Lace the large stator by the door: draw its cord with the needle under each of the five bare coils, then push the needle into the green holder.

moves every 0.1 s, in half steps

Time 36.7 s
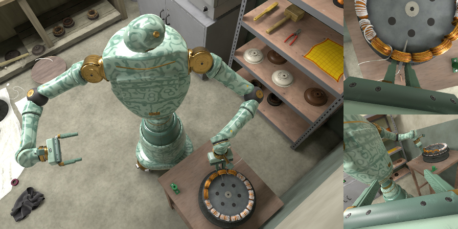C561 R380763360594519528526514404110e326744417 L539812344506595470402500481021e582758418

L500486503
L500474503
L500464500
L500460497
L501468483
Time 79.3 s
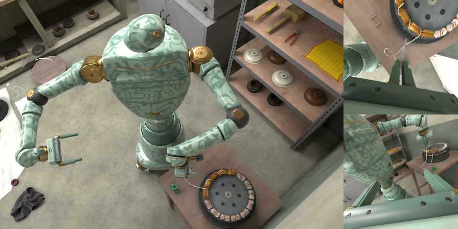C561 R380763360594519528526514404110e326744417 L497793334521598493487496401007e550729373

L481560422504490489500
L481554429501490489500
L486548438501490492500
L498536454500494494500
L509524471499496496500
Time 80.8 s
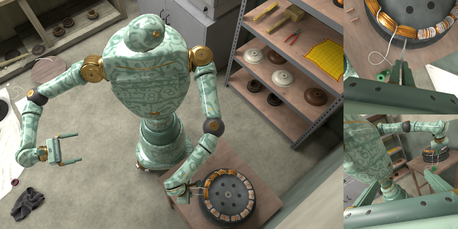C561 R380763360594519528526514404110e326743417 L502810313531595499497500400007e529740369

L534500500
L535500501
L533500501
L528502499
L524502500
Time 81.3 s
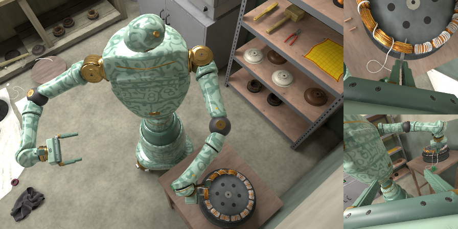C561 R380763360594519528526514404110e326743417 L510811313531595499497500400007e535740370

L520502502
L518500500
L516500500
hold
L503500500500500500514
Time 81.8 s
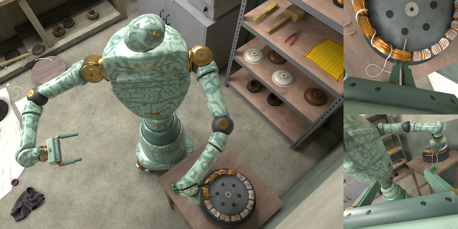C561 R380763360594519528526514404110e326743417 L514811313531595499497500400007e538741371

hold
hold
hold
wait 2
L498486501
L497474500
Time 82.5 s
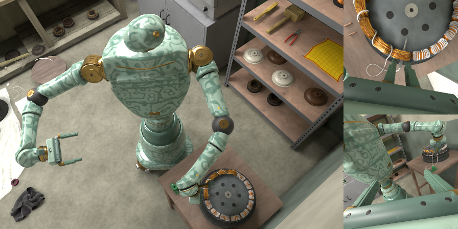C561 R380763360594519528526514404110e326743417 L514809313531595499497500400021e539740371

L500464500
L503460500
L516466500
L528480499
L546490498
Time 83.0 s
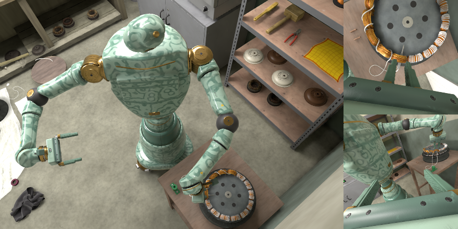C561 R380763360594519528526514404110e326743417 L517802313531595499497500400021e543736371

L556496497
L554500499
L541506499
L524520500
L511532501
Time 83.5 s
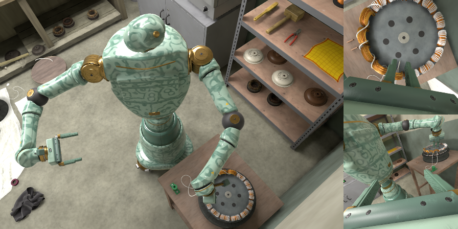C561 R380763360594519528526514404110e326743417 L529804312531595499497500400021e549737374

L501536502
L498532501
L498526501
L498518501
L498510501e499498498
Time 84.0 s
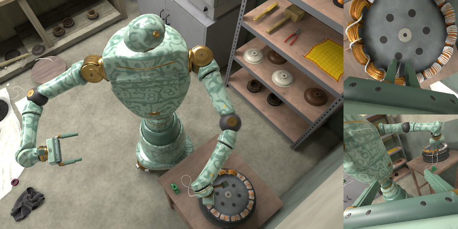C561 R380763360594519528526514404110e326743417 L529811312531595499497500400021e547741374

hold
hold
hold
hold
L498504501500500500479
hold
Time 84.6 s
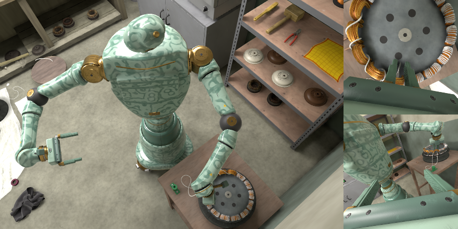C561 R380763361594519528526514404110e326744417 L529811312531595499497500400018e547740374

hold
hold
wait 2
L508500503
L520496504
L534494503
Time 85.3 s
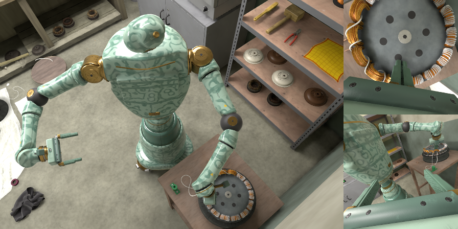C561 R380763360594519528526514404110e326744417 L530811312531595499497500400003e548740374

L544496502
L548498501
L547498502
L538500502
L527502501
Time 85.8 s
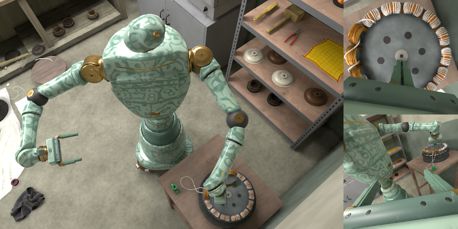C561 R380763360594519528526514404110e326744417 L541811312531595499497500400003e554740377

hold
L503500500500500500518
hold
hold
hold
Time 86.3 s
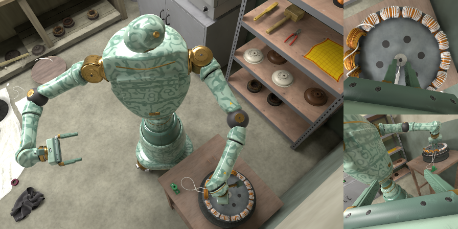C561 R380763360594519528526514404110e326744417 L544811312531595499497500400021e555740378

hold
hold
L489494502
L476492502
L462494501
L453498501
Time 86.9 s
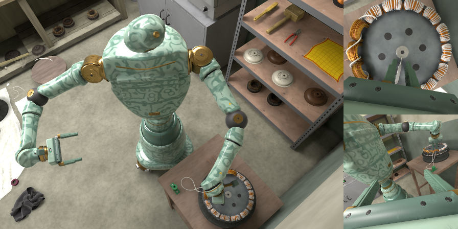C561 R380763360594519528526514404110e326744417 L538810312531595499497500400021e553739377

L453500501
L463502503
L476506502
L484508500
L490506501
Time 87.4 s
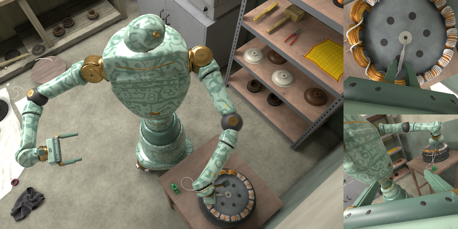C561 R380763360594519528526514404110e326744417 L530811312531595499497500400021e548740375

hold
hold
hold
L497502503501500502479
hold
L498502501
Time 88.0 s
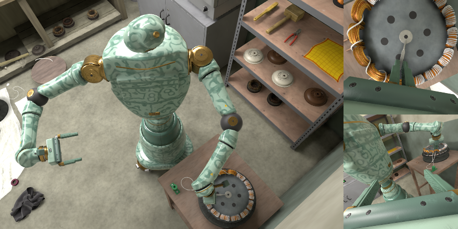C561 R380763360594519528526514404110e326744417 L530811313531595499497500400007e548741374

hold
hold
hold
L501490502497498503500
L501476502494496505500
L503454500492494509500
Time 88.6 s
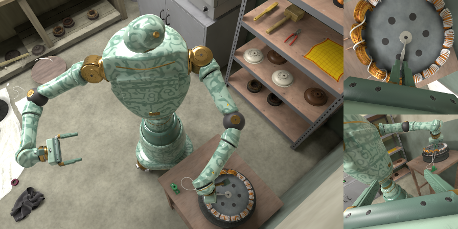C561 R380763360594519528526514404110e326744417 L530809313530595497499498400007e550739375

L498440501489492512500
L494432502486492512500e541460515
L489428502485490513500
L479418500482488518500
L466410500478488521500
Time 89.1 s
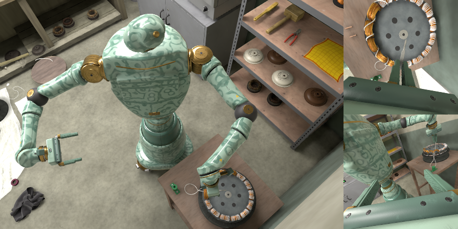C561 R380763360594519528526514404110e326743417 L527790313517597486508484402007e562729379

L462404501477486522500
L462404501477486522500
L460402500477486522500
L460404500477486522500
L460406500474486522500
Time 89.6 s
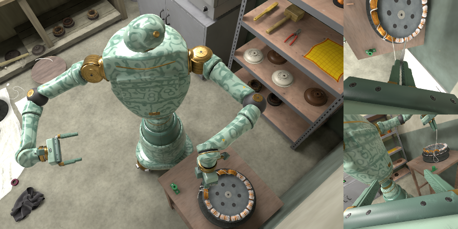C561 R380763360594519528526514404110e326743417 L515761314498593463528465411007e569720384

L460406500474486522500
L460404500477486522500
L460406500477486522500
L460406500475486524500
L462406498475486524500
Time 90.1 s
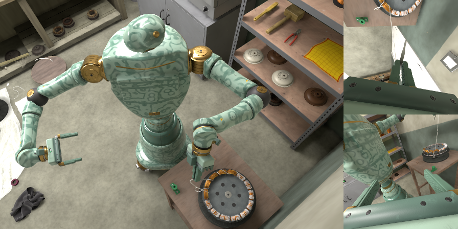C561 R380763360594519528526514404110e326743417 L504735314485580442548454425007e571712387

L462408498477488522500
L462408498477488522500
L462410498477488522500
L465414499476488521500
L469426500479490518500
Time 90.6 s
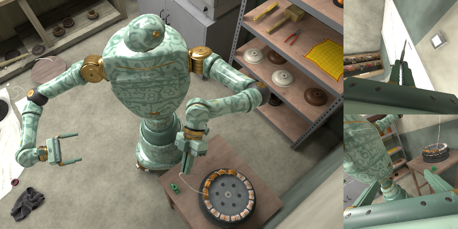C561 R380763360594519528526514404110e326743417 L494710315477561424565452442007e569705386

L474440501485492516500
L482454500489494512500
L489470499491496508500
L494494502494496505500
L497520505497494505500
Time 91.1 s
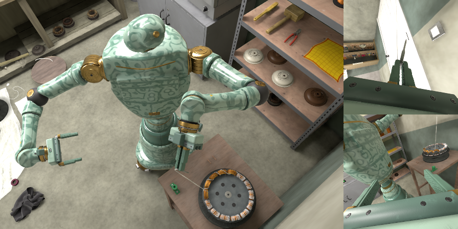C561 R380763360594519528526514404110e326743417 L490703315476552418573454449007e567702385

L495552507498492507500
L494576508498490510500
L492592512498488513500
L492602515496486514500
L492606515496486514500
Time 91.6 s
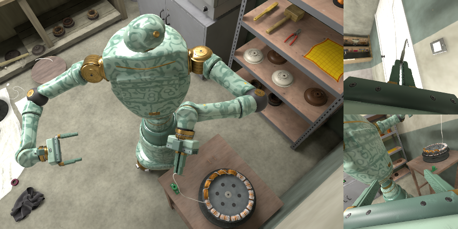C561 R380763360594519528526514404110e326743417 L488724317478548415581461457007e569713384

L492604515496486514500
L490606513497486515500e495568497
L489606515496488517500e493570501
L490606516495488515500e490576503
L492606515496488514500e488580508
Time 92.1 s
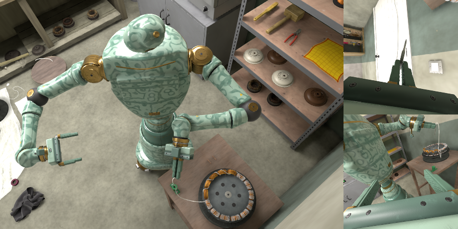C561 R380763360594519528526514404110e326744417 L485755321482542411592475470007e567733384

L492606515497488515500e486580512
L492606515496488517500e486578517
L492606515495490515500e484576521
L492602515495490515500e481570524
L490604516494490518500e480566525
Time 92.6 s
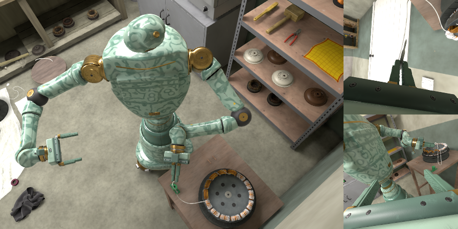C561 R380763360594519528526514404110e326744417 L482781324485537408597488479007e563754389

L492602515493492516500e477562525
L493588514495492512500e477552522
L496574511496494511500e480542520
L498560507498496507500e483528514
L500548506498498504500e487520509
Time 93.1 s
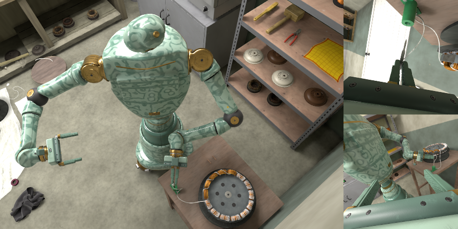C561 R380763360594519528526514404110e326744417 L480805327487531406599499486007e557767395

L500534503
L501526502
L500514500
hold
hold
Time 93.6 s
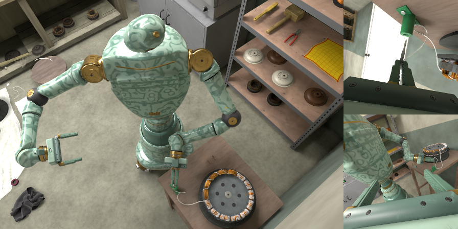C561 R380763360594519528526514404110e326744417 L480811327486531406599500486007e555770396

hold
hold
hold
hold
L498506504
L497512508
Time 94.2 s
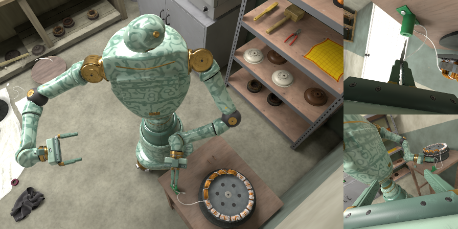C561 R380763360594519528526514404110e326744417 L480811327486531406599500486007e555770396

L497518505
L500520503
L501520502
L501516502
L500510500
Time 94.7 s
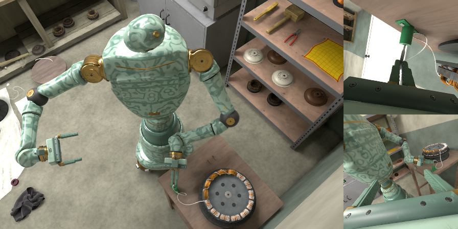C561 R380763360594519528526514404110e326744417 L480816328486531406599500486007e553772397

hold
hold
hold
L500502500
L500508500
L501512502
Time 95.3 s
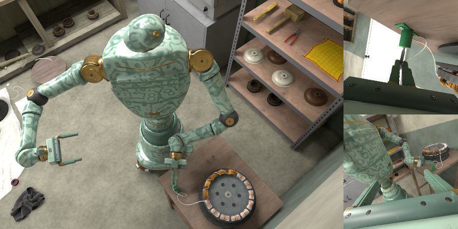C561 R380763360594519528526514404110e326744417 L480818328486530406599500486007e552773397

L501514502e495500497
L500516500
L500520500
L500520497
hold
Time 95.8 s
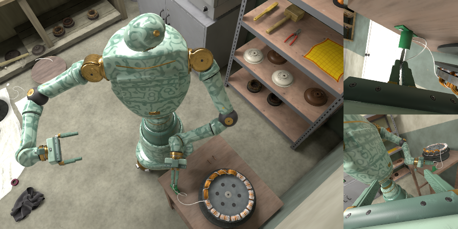C561 R380763361594519528526513404110e326743417 L480818328487528405599500486007e552773397

hold
L500514497
L500508500
L500504500
L498500501
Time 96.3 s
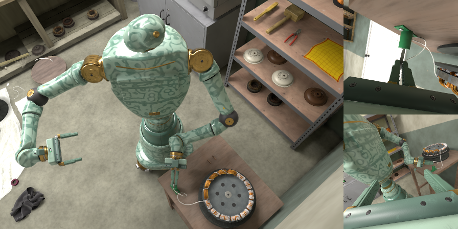C561 R380763360594519528526514404110e326744417 L480818328487530405599500486007e552773397

L498498501
hold
hold
L498500501
L498502501
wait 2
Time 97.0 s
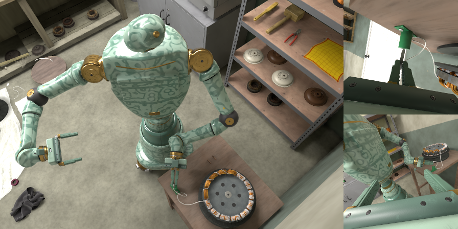C561 R380763360594519528526514404110e326743417 L480818328487530406599500486007e552773397

L500502500502500499528
hold
L500502500
hold
L501498507
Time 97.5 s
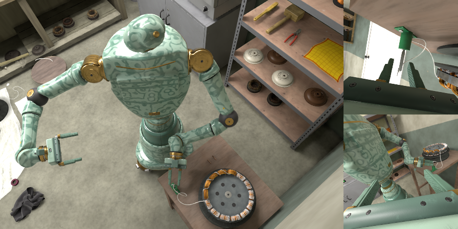C561 R380763360594519528526514404110e326743417 L480819328487531406599500486035e552773397

L503496519
L505494530
L507490539503500500500e516500513
L507480536508496501500
L505470527516492500500
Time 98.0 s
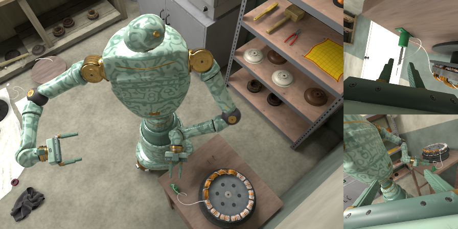C561 R380763360594519528526514404110e326744417 L481815337489535407599501488035e556773400

L503460519521488500500
L503448516526486499500
L503442516530484498500e491500492
L502440514531484500500e481504487
L502440514531484500500e471512491
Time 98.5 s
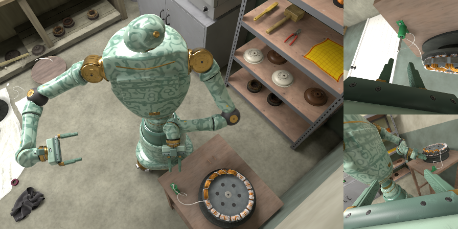C561 R380763360594519528526514404110e326744417 L483801341501559419600502502035e555773400

L500440516528484499500e458520494
L502448514526486499500
L501464510518490500500
L501480504510494499500
L501490502
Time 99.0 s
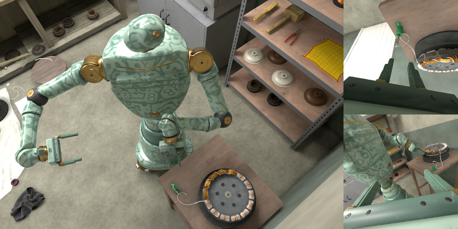C561 R380763360594519528526514404110e326744417 L483791344508572431599500511035e546778399

hold
hold
hold
hold
hold
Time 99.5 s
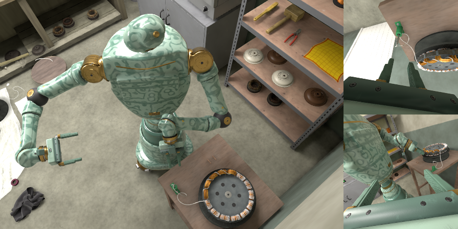C561 R380763360594519528526514404110e326744417 L483791344508572431599500512035e545778399

hold
hold
hold
hold
hold
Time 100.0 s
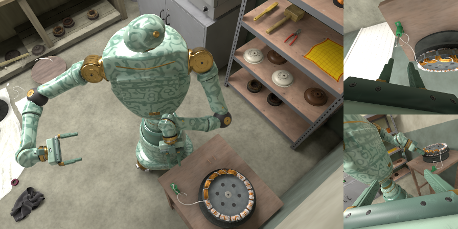C561 R380763360594519528526514404110e326744417 L483791344508572431599500512035e545778399

done
